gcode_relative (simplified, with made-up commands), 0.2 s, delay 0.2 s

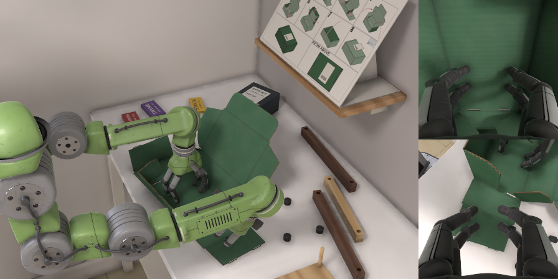R 552 -219 58, 3 53 -84, 90 36 26, 34, tips 19 -25 147, 18 25 147, -18 25 147, -18 -25 147. L 571 5 18, 0 1 -100, -100 7 0, 65, tips 19 41 147, 18 -40 147, -18 -41 147, -18 41 147. Base. Camera -112 -1043 1125, 48 65 -59, 81 -59 0

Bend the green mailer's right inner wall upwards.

T1 G91 G1 X-1.0 Y-11.8 Z3.2 A-1.7 B9.1 C-16.8 S33.7
T2 G91 G1 X0.0 Y0.0 Z0.0 A0.0 B0.0 C0.0 S60.7
